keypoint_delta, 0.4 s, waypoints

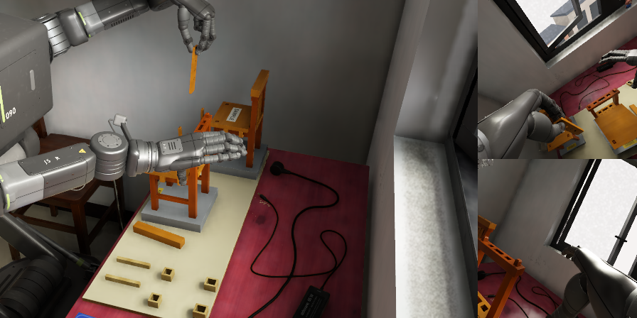R -24 595 840, 59 73 34, 76 -65 5, 96, tips 15 -29 113, 21 122 113, 4 123 114, -13 123 111, -28 118 91. L -78 444 1096, -1 100 -6, -97 1 24, 2, tips 15 -38 124, 24 -55 126, 7 -55 126, -10 -41 60, -21 -41 54. Base. Camera 841, 3 57 82, 100 -5 0

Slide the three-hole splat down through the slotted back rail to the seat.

R500500500499500501499500500t500500499i500500500m500500500r500500500l500501499 L518500413508500513500500515t500498499i500502499m499502499r500500500l500500500 B500500500
